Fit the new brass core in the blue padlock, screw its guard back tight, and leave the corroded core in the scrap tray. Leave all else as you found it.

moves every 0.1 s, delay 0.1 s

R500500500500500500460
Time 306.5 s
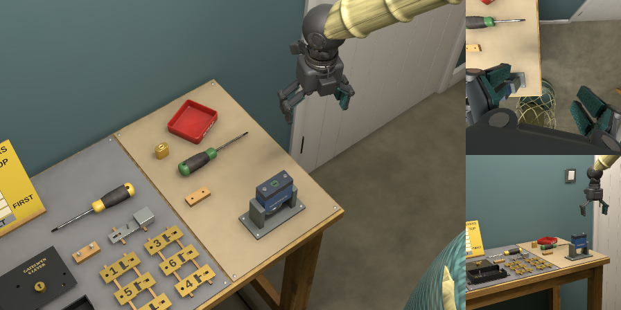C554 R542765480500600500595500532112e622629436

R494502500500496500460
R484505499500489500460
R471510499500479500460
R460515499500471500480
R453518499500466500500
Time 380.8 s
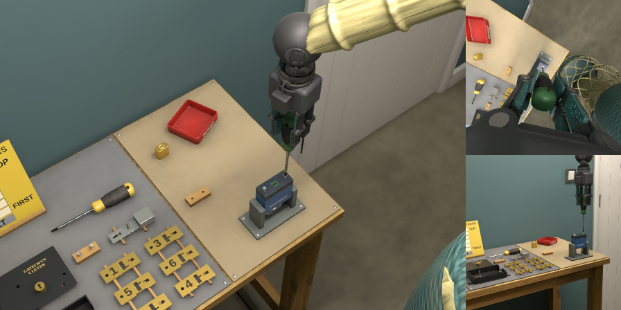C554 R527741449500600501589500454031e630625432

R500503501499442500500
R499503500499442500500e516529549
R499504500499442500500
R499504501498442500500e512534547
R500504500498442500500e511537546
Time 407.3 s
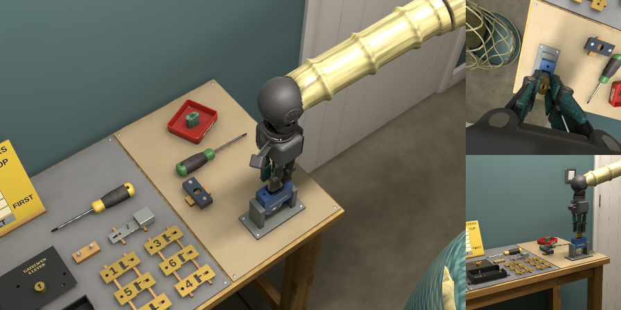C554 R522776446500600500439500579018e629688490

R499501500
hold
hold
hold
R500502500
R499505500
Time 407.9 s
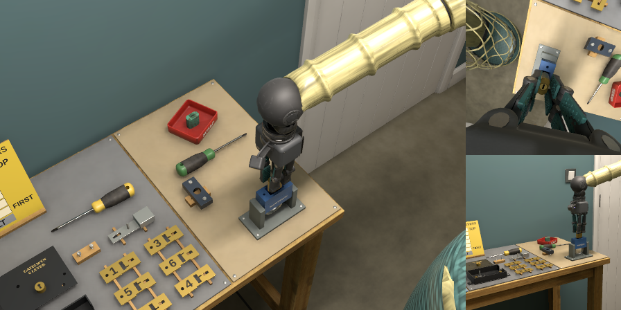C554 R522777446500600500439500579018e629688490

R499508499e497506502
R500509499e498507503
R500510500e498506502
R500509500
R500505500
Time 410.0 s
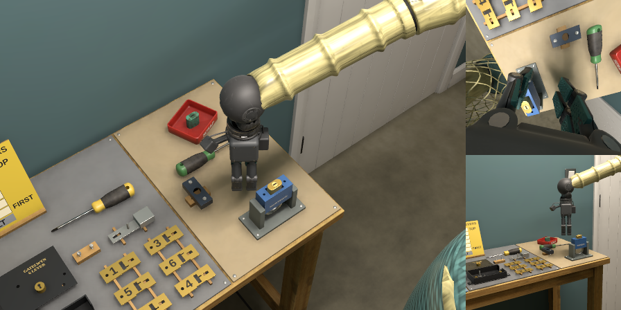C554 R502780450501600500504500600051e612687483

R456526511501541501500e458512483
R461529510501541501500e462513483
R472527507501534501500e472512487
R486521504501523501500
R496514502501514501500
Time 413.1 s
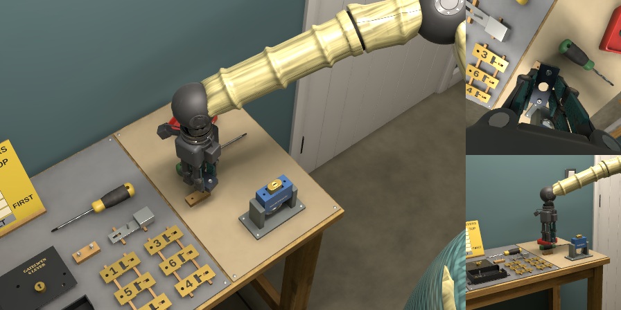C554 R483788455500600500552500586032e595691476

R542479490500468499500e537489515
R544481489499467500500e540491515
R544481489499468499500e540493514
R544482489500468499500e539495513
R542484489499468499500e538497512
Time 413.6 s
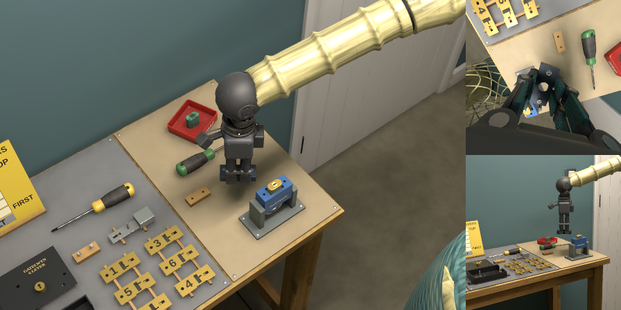C554 R505776450499600500493500600032e615685484

R535492491499470499500e529503511
R525502494500474499500e520508510
R514510496500480499500
R506512498499486499500
R502509499
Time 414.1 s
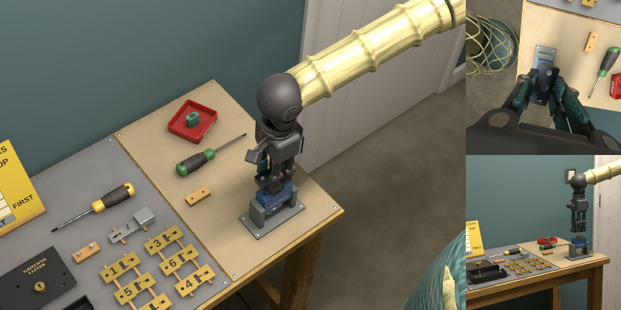C554 R521774446500600500444499583032e629687489

R500505499500498500500
hold
R500501500
hold
R500500500
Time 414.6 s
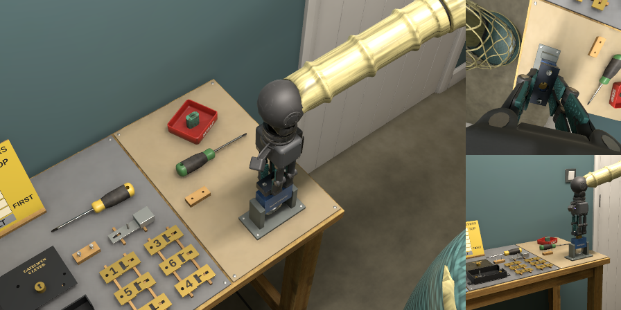C554 R522778446500600500439500579032e629689490

hold
hold
hold
hold
R500501500
R500502499
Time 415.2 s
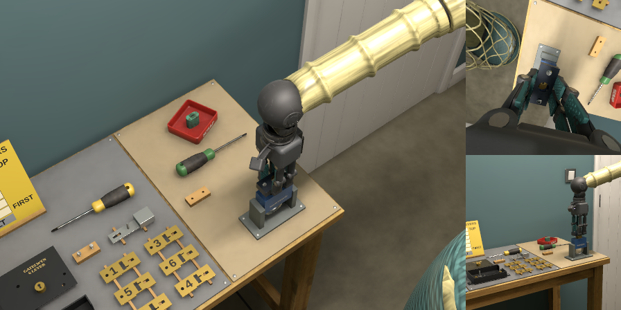C554 R522778446500600500439500579032e629689490

R500502499
R500502500
R500502500
R500502500e501505502
R500502499
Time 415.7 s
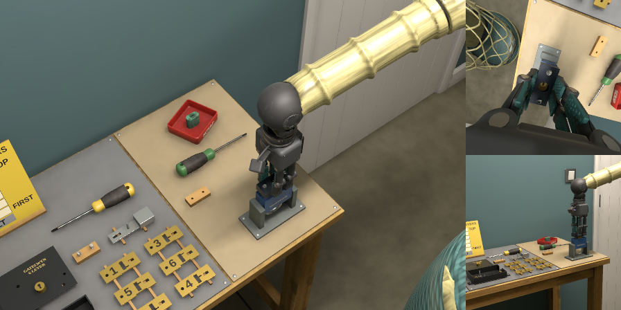C554 R522779446500600500439500579032e629690490

R500502500
R500501500
R500501500
hold
hold
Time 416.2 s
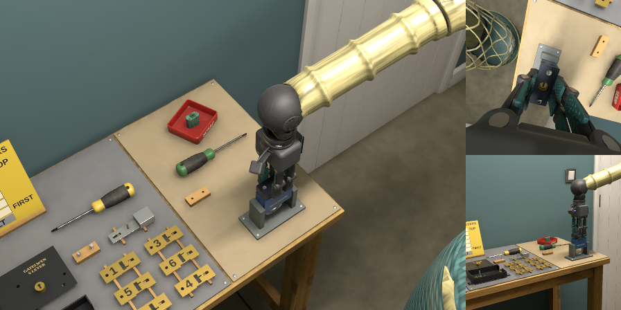C554 R522781446500600500439500579032e629691491

hold
R500501499
R500502499
R500502500
R500501500
hold
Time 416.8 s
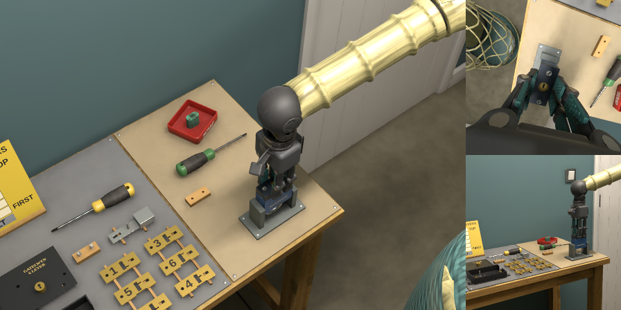C554 R522782446500600500439500579032e628692491

hold
hold
R500501500500500500513
hold
hold
hold
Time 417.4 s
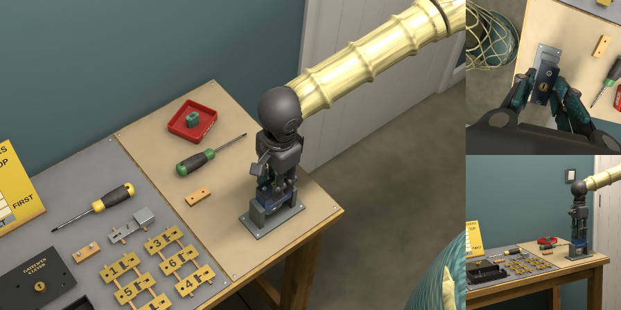C554 R522782446500600500439500579045e628692491

R500494499
R500483499
R498478501e503491497
R495480503e501495498
R488488509e495499498
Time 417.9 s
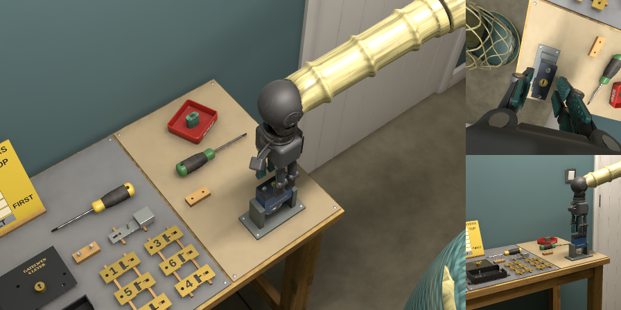C554 R521775446500600500439500579045e629688490

R479497516e487504498
R471506521500500500507e480511499
R465512525e475514498
R463515527e472517497
R462515528e471518496
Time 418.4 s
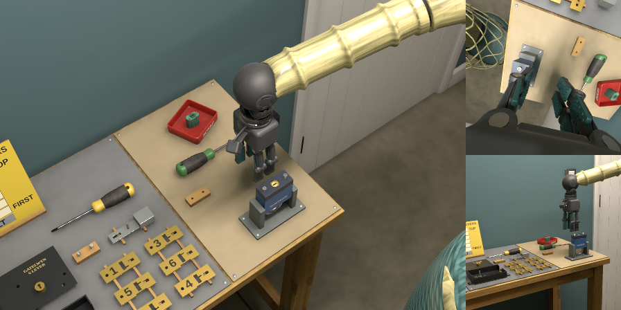C554 R507777457500600499439501579052e618694489

R462515528e471518495
R463515528e470519494
R463516528e470521493
R464517527e468520491
R469521523e472522492
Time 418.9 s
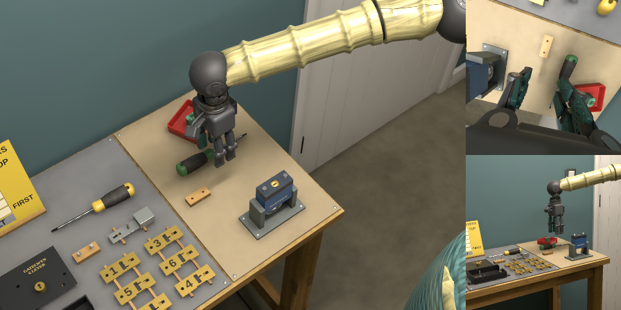C554 R488784470501600499439501579052e605703486

R477526517e478521494
R486528511e485520497
R493523505e492515499
R498516501e497508500
R500508500e499502500
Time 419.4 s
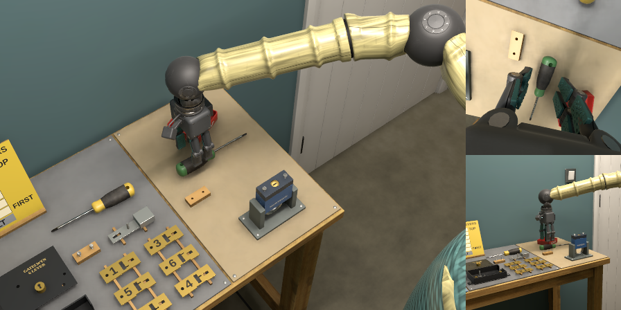C554 R477797479500600499439501579052e594714483

Re499500500
hold
hold
hold
R500511500500499500500
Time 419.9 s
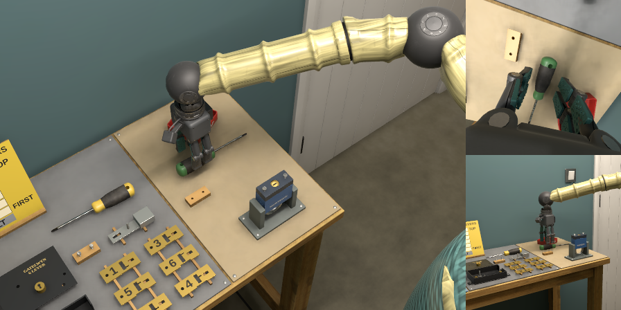C554 R477799479500600500439500579052e594715483

R500522500e497513501
R500525500e496515501
R500520500e499512501
R500511500e498506500
Re499502500
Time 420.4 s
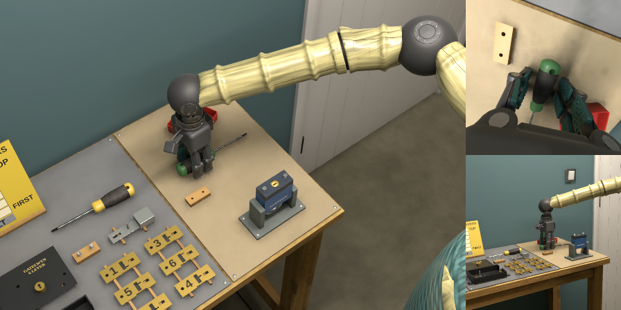C554 R476809479500600499438500579052e593720483

hold
R500499499500500500465
hold
hold
R500500500
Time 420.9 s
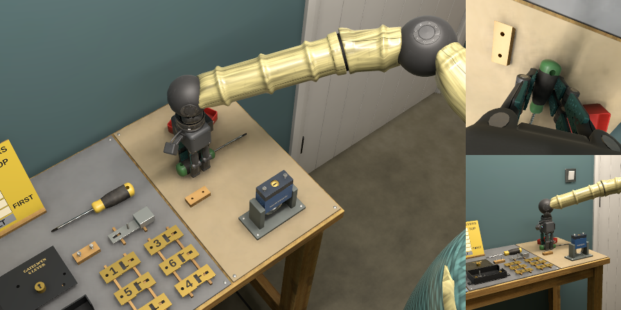C554 R476809479500600500438500579032e593721483

hold
hold
R501488500500500501500
R501477498499500502500e508490503
R502472491497500504500e512491506
R503475483495500506500
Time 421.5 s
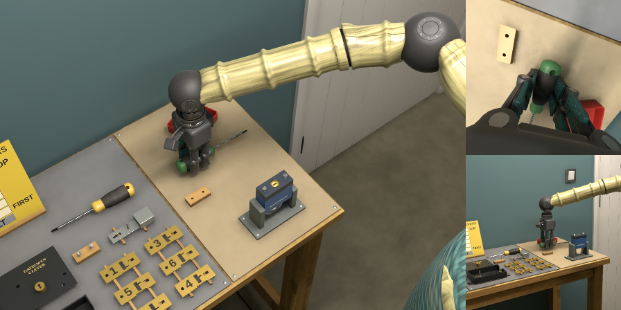C554 R477803478498600498438500579032e596717485

R504477471494500508500
R505481459492500509500e523498511
R506482454491500511500e524502512
R506482452490500511500e525504512
R506481451490500511500e521504510
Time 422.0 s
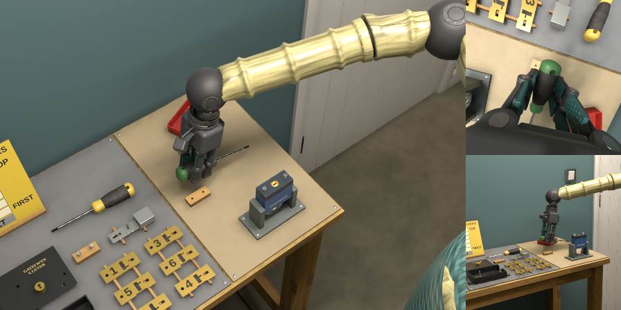C554 R479793461482598487439499579032e606715489

R506482451490500511500e520505509
R506482452490500512500e520508509
R506482452490500512500e517510508
R506482453491500511500e513508506
R506484456491500510500e511507505
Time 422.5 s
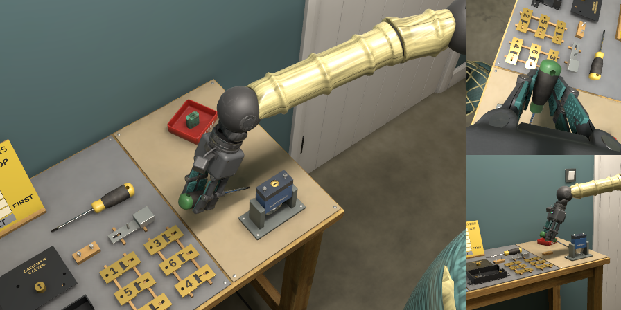C554 R483781432460586470439500580032e617717494

R505488467493500508500e509506504
R506492480495499506500e509507504
R509496493e512506505
R512497504e513501504
R512493508503500496500e507487500
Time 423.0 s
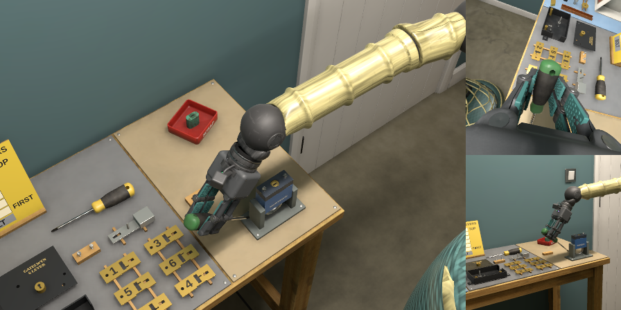C554 R487776420451578462439500579032e622719496

R511487509506500492500e498475495
R512485510509500489500e495466492
R513486510509500488500
R514487511509500488500
R515488511509500488500
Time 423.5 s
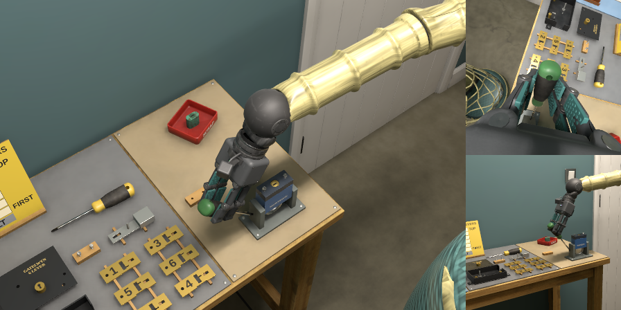C554 R493770424461587470439500579031e623708494

R515490511509500488500
R515490511509500488500e494474490
R515491512509500488500
R515493512509500488500
R516494512509500488500
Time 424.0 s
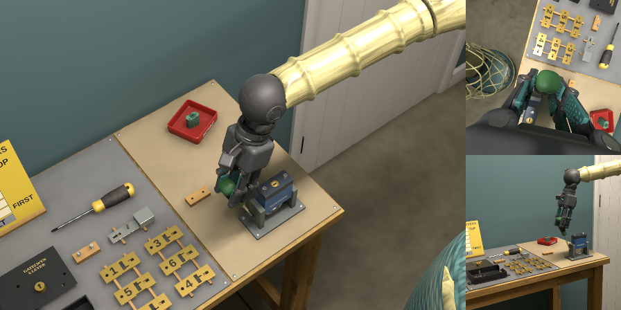C554 R501765431479596484439500579031e621694490

R516495511509500489500e495481490
R516497512509500489500e495484491
R515498512508500489500e495482490
R509498507505500492500
hold
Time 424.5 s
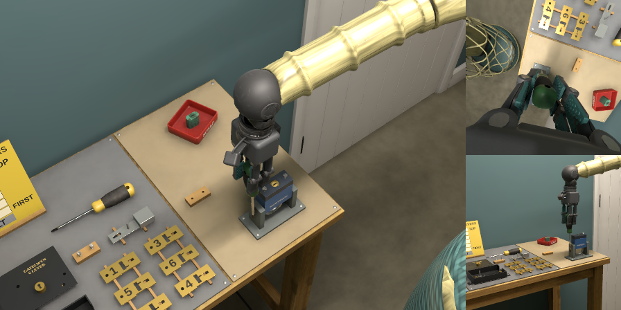C554 R510763437498600499439500579031e619684485

hold
R501500500
R500498499
R497489496501498499500
R494478493501493499500
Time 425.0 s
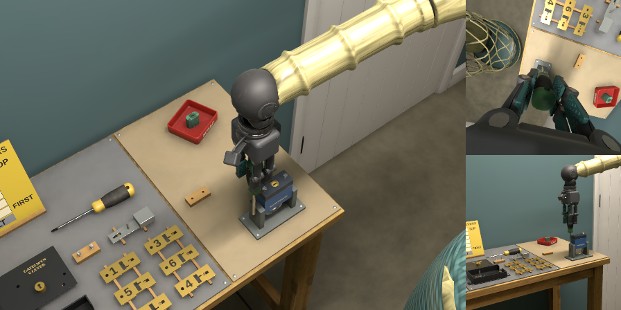C554 R510762438501600500439500579031e618681483

R494469494500477500500e500499500
R497463497499461500500e504507505
R500461501499453499500e505506505
R501462500499451499500e503507505
R503468501499453499500e505509507
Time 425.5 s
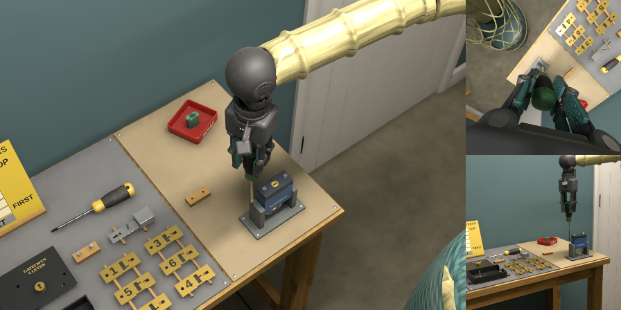C554 R509743436501600501404501529031e618682484

R507478505500457499500e509510508
R514488511499461500500e515514511
R518497514499464500500e519518514
R514504511500469499500e514517512
R507509505500476499500e506516509
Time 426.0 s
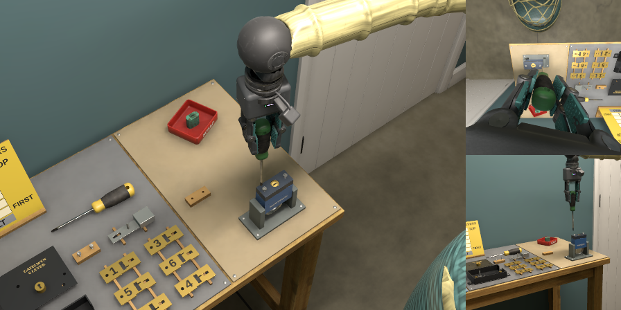C554 R514735440500600500408500460031e624688488

R502508501500486499500e503510505
R500503500500494499500e502504502
R500500500500499500500
R500499499500500501500
hold
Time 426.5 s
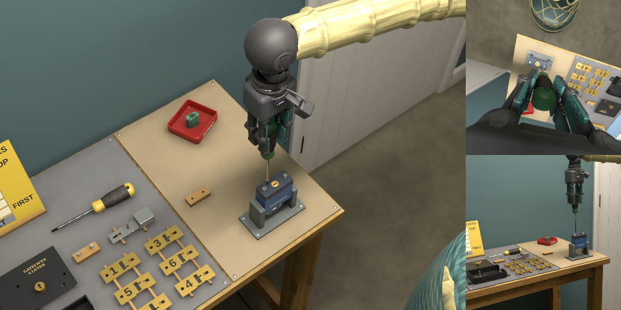C554 R516738442501600500421501439031e625693490

hold
R497502498
R495505496
R496508497
R499508499500504500500
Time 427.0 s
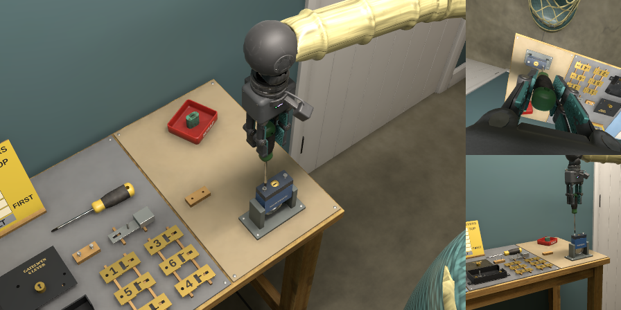C554 R515739441500600500421500439031e624693490

R501505501500522501500e503495499
R500502501500542501500e506487497
R500502501500551501500
R500502501500553500500e506478492
R501502500500553500500e505480492
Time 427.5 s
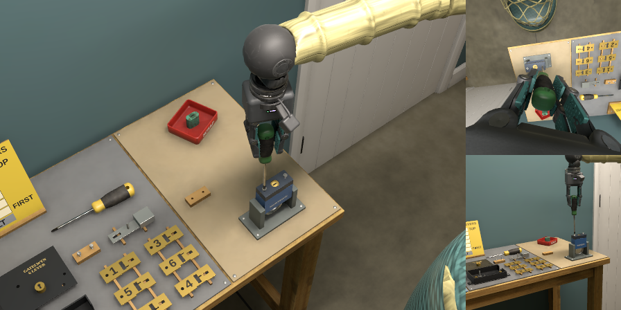C554 R515740441500600500401500487031e625687488

R501502500500553500500e505478491
R501502500500553500500
R501502499500553500500e503475488
R501502499500553500500
R500501499499554499500e501474484
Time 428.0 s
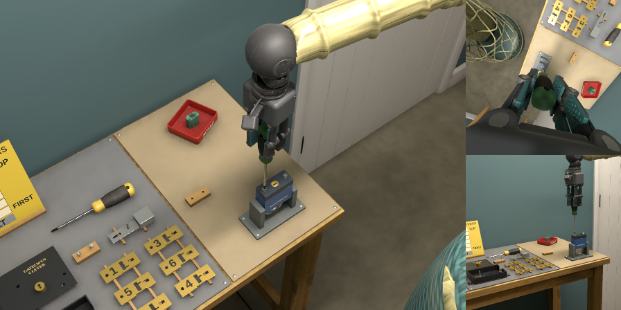C554 R515741441499600501437499577031e628674483

R500501499499555499500e500475483
R500501499499555499500e500473481
R501501499499555500500e500471479
R500501499500556500500e499471476
R500501499500557500500
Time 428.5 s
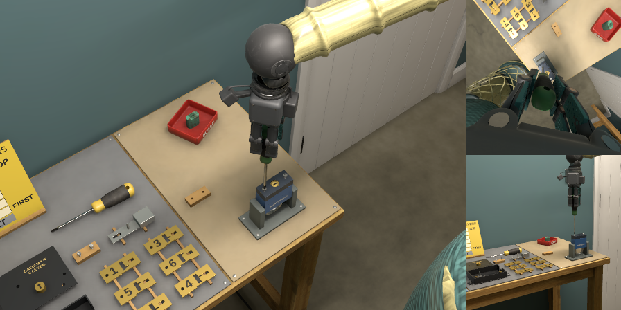C554 R516741441499600500545500589031e629655470

R500500499499558500500e496469470
R500500499500558500500e495470469
R500500499500558500500
R500500500500558500500e493471463
R499500500500557500500
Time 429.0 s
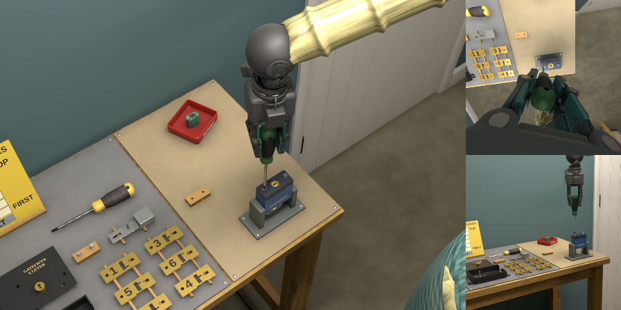C554 R516741441500600500600500500031e627638451

R500499501500557500500e488473457
R500499500501557499500e486474454
R500498500502554499500
R500493500502533499500e492485467
R500490499502507499500
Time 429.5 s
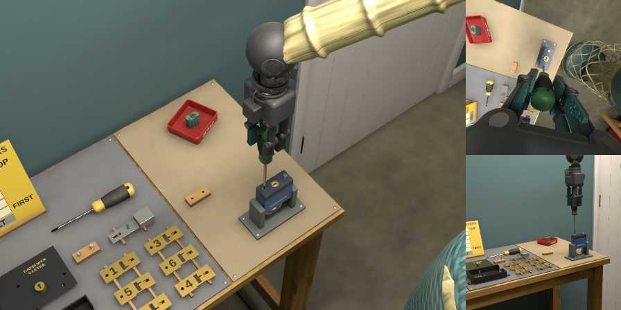C554 R515741441500600499551499414031e621626429

R501493501500477500500
R501498501499454500500e513518541
R500501501499444500500e513525549
R499501500500443499500e510528546
R499500498500443499500
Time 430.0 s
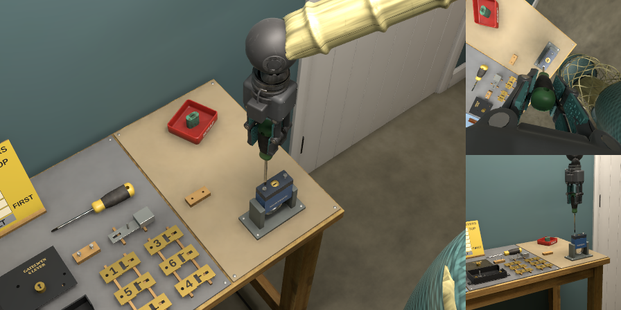C554 R516738441500600500593500463031e627635447

R499500499500443500500e507530540
R500500500499443500500
R500501500499443499500e504533535
R499501499500443499500
R499501499500443499500e500532529
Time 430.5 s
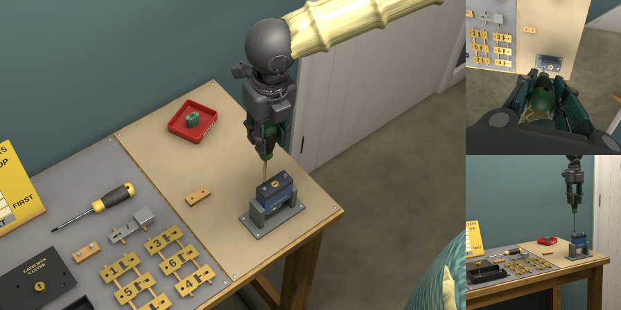C554 R515738441500600500582500557031e629649464

R499500499499444500500
R500500500499445500500e500531524
R500500499500445499500e498531522
R500501498500445499500
R499501498500445499500e497529517
